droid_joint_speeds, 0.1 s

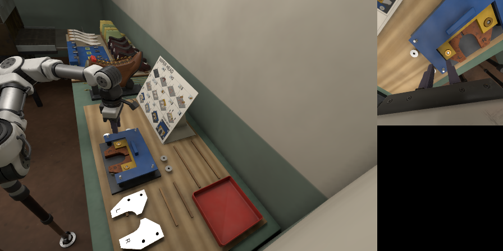R joints -93 103 68 129 66 98 -20, 546 143 131, 0 0 -100, -35 -94 0, 30. Torso joints 572. Base. Camera 533 -443 649, 39 65 -65, 91 -40 15

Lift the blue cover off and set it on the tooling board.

[0.58, -0.14, 0.05, -0.05, 0.18, 0.09, 1.41, 0.73, 0.000, 0.000, 0.000, 0.00]
